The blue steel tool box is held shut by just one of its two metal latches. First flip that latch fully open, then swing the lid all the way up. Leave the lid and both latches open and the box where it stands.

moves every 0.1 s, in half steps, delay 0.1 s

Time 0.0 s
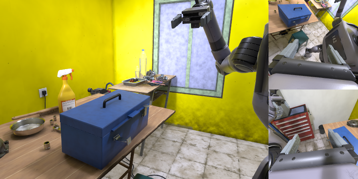C514 R548483419447537424418500558094e612525468 L543490295501553585594471516094e584514221

hold
R489510512500506497500
R473528530502514493500
R455548548503524489500
R440566565504532486500
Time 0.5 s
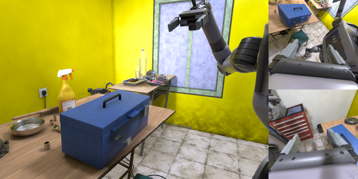C514 R544487423443539428422502563094e614525467 L543490295501553585594472516094e584514221

R434580573504540483500
R433588576507544481500e529496490
R436596573507548478500e525492491
R441600569507550478460
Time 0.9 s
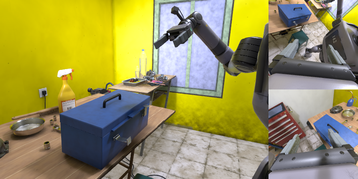C514 R531504438431549448444509582094e621525465 L543490295501552585594472516094e584514221

R450604561507552478460
R459606553508554476486
R469606541508554476500e513462499
R480606531507556475500e508460503
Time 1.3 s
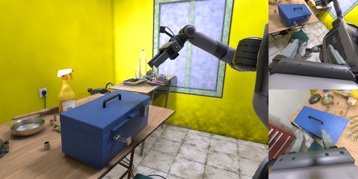C514 R520525450426563477480511597054e626520464 L543490295501553585594472516094e584514221

R492606518507556475500e491458508
R503606506507554475500e477464513 Le501502499
R510600493507552478500e465476518
R518588487507548481500e454486517
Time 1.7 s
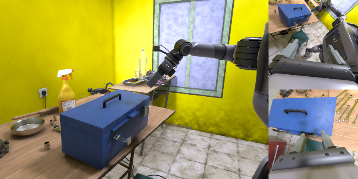C514 R519548453436576508520507598050e625512465 L543490295501552585594471516094e584514221

R521572484505540485500
R519552485503530489500
R513532491503518492500
hold
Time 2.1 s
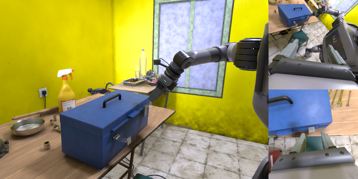C514 R523561450448582525545501589050e616510469 L543490295501553585594471516094e584514221

R501502499
hold
R500500500
R495518497499500499500
R485546492497502497500
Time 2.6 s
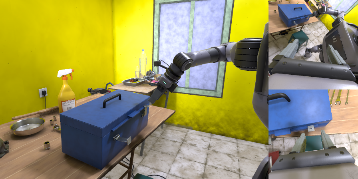C514 R523562450449582527546500589050e614510469 L543490295501552585594471516094e584514221

R476566497
R468572510
R467556517e456508505
R469536517e464508502
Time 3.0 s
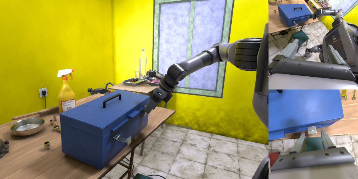C514 R517576450451583526547500588050e605510471 L543490295501553585594472516094e584514221

R478516512500500500500e480506502
hold
R497500503500500500460
R500498500500500500460
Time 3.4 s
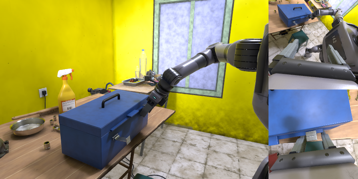C514 R513579452451583526547500588050e600511471 L543490295501553585594471516094e584514221

R500498500500500500460
hold
hold
hold
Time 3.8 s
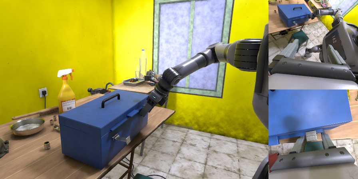C514 R513579452451583526547500588050e600511471 L543490295501552585594471516094e584514221

hold
hold
R500500500500500500464
hold
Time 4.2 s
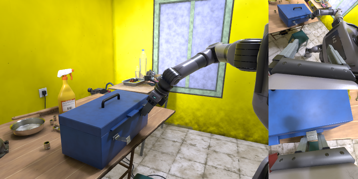C514 R513579452451583526547500588030e600511471 L543490295501552585594471516094e584514221

R501502501501500501500
R500502503505500509500
R500504503510500518500
R499502501513500521500
R496500501513500521500
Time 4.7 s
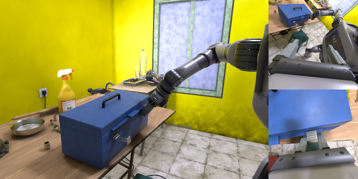C514 R514579452446579528547501588030e601512471 L543490295501552585594471516094e584514221

R497500500509500513500
hold
hold
R497500500
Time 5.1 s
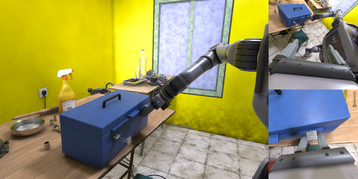C514 R513579452438572532547501588030e603513471 L543490295501553585594472516094e584514221

R499502499500500500505
R509510495499500496500
R519520488496500493500
R531532480494500487500
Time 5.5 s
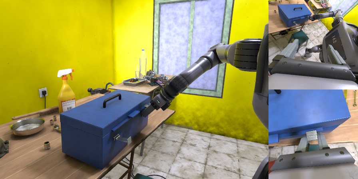C514 R514580452439573532547501588030e603513471 L543490295501553585594471516094e584514221

R537546478491500481500
R531554480491500481500
R522554486492500485500
R509548492495498491500
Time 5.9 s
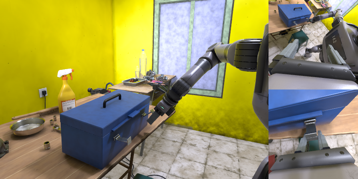C514 R520589449447580528547500588030e601512471 L543490295501553585594471516094e584514221

R503540497
R499528499500500497500
R499518499500500497540
R499512499499500499540
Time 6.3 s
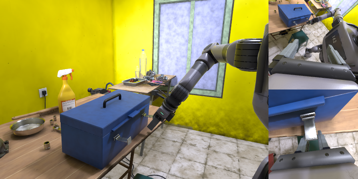C514 R521595448449582527547500588030e596512472 L544490295501552585595472516094e584514221

R499514499499500499540
R499512499499500499540
R497504500500500497540
R501498499501500499524
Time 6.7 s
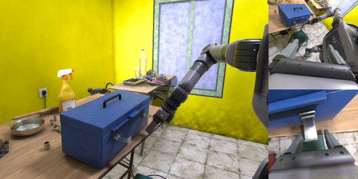C514 R520597448449582526547501588070e595513472 L543490295501553585594471516094e584514221

R501500501500500500500
hold
hold
hold
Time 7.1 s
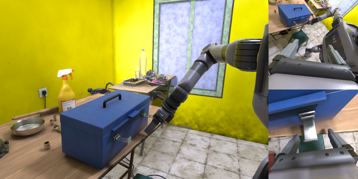C514 R520597448450582527547500588094e595512472 L543490295501552585594471516094e584514221

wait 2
R513468491
R521434481501500501500
R514412471
R496408463501500501500
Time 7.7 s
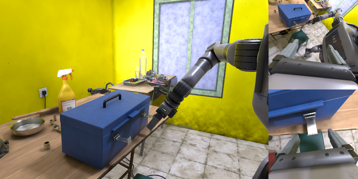C514 R523588446449582527547500588094e600511471 L544490295501552585594472516094e584514221

R471416453500500503500
R452426441
R439446431501500501500
R432460430
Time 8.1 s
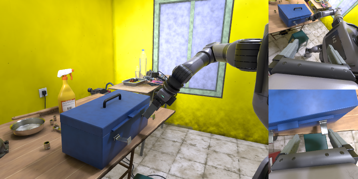C514 R517571435448581527547501588094e597511472 L544490295501553585594472516094e584514221

R437474438501500501500
R449482449
R471490470501500501500
hold
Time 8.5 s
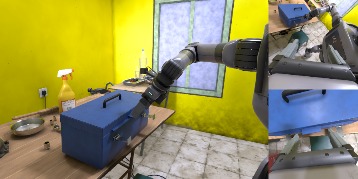C514 R505566423448581528547500588094e573511469 L543490295501553585594471516094e584514221

hold
hold
hold
hold
R491516505503500506500
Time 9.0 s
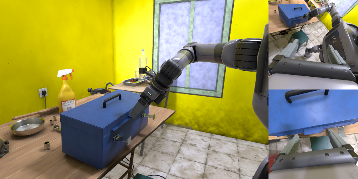C514 R505565423447580528547500588094e571510468 L543490295501552585594471516094e584514221

R485528511504500510500
R484528512505498509500
R487518509503498506500
R493510504
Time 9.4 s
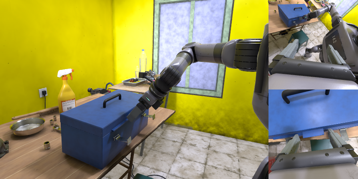C514 R502570425443576530546500589094e570511468 L543490295501553585594471516094e584514221

R499504501501500501500
hold
R500500500500500500460
R500500500500500500460
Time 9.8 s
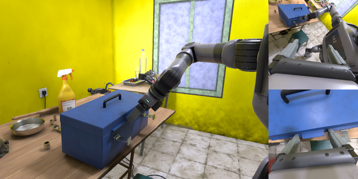C514 R501571425442576530546500589094e570511467 L543490295501552585594471516094e584514221

R500500500500500500460
R500500500500500500460
R500500500500500500460
R500500500500500500490
R500496500500500500490
R500476500499500499490
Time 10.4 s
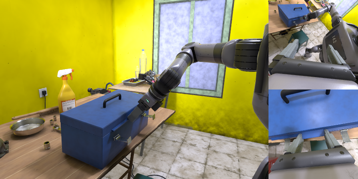C514 R501571425442576530546500589070e570511467 L543490295501552585594471516094e584514221

R497452500497500497500
R490424504497502497500
R484408506499502496500
R475400511499500496500
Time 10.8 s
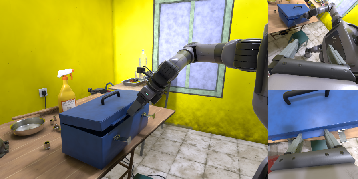C514 R501563425445578528546501589070e572510468 L543490295501553585594471516094e584514221

R468402518497500497500
R458406522499500496500
R450412526497502497500
R443414529497502497500
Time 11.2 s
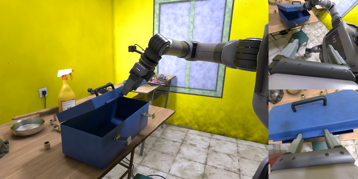C514 R494543429449582526546500589070e569509467 L543490295501552585594471516094e584514221

R439420533497502497500
R433432536499502499500e459474478
R426440540499502499500e455470473
R423450542500502497500e456470472
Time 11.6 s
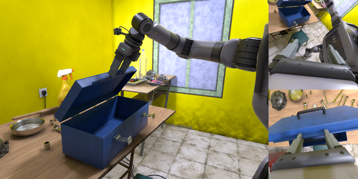C514 R482527435453585524546500589070e561505463 L543490295501553585594471516094e584514221

R418460544500502497500
R411468550501504501500
R409478552501504501500
R416490551
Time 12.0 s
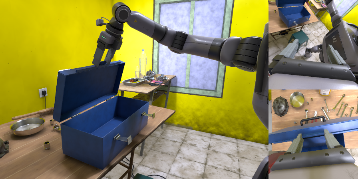C514 R465519444457588522546500589070e550499456 L543490295501552585594471516094e584514221

R424500544503500503500
R441504536
R456506529
R473506521
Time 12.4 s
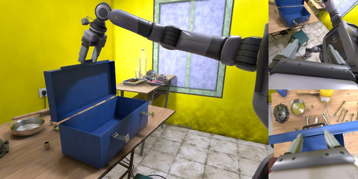C514 R449518452459589521547500588070e539494445 L543490295501552585594471516094e584514221

R482508516504498504524
R489508512
hold
hold
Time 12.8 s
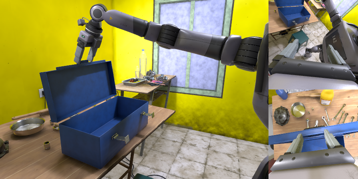C514 R445518454458588522547500588070e536494440 L543490295501552585594471516094e584514221

R498506504
hold
hold
hold
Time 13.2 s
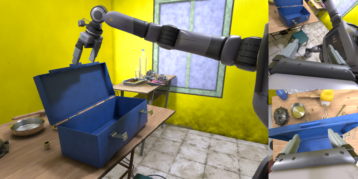C514 R445519455458588522547500589094e536494441 L543490295501552585594471516094e584514221

hold
hold
R501496499
R513478494501500504500
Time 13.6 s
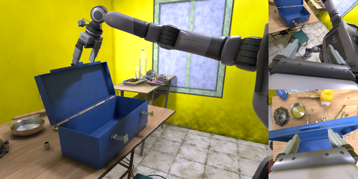C514 R445519455457588523546500589094e536494441 L543490295501552585594471516094e584514221

R529458485504500510500
R554454470506500513500
R573460462508500515500
R586474455506500513500
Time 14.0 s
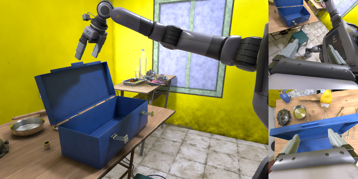C514 R451513452452584525546500589094e542495448 L543490295501552585594471516094e584514221

R591486451505500512500
R583496455505500509500
R569500463503500506500
R542502478501500501500
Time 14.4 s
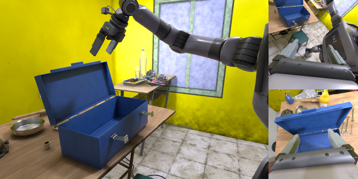C514 R469509442444578529547500588094e554499459 L543490295501552585594471516094e584514221

R516502491500500500500
hold
hold
hold
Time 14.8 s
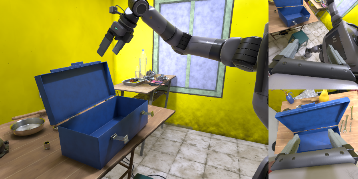C514 R475509439443577530547500588094e556500461 L543490295501552585594471516094e584514221

hold
hold
hold
hold
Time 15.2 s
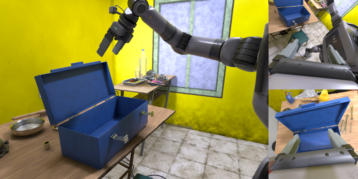C514 R475509439443577530547500588094e556500461 L543490295501552585594471516094e584514221

hold
hold
hold
hold
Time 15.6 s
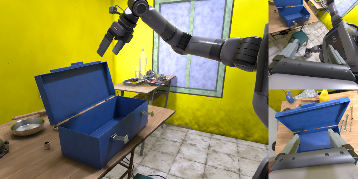C514 R475509439443577530547500588094e556500461 L543490295501552585594471516094e584514221

done
